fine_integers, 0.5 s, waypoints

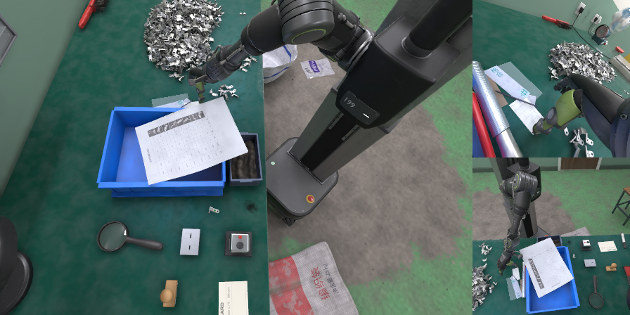R 335 -460 804, 23 3 -97, -26 -96 -9, 60, tips 17 -1 113, 18 99 109, 6 50 71, -12 47 64, -26 44 58. Camera 661 17 1501, -33 -24 -91, -72 69 8
33517,-46036,80367,-30358,4222,-3430,5952,1679,-141,11343,1754,9889,10945,642,4973,7084,-1242,4654,6370,-2626,4356,5762

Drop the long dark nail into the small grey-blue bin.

35510,-45947,78792,-30386,3227,-3354,3046,1860,2025,9747,1910,8033,9764,630,4926,7058,-1241,4594,6353,-2621,4366,5766
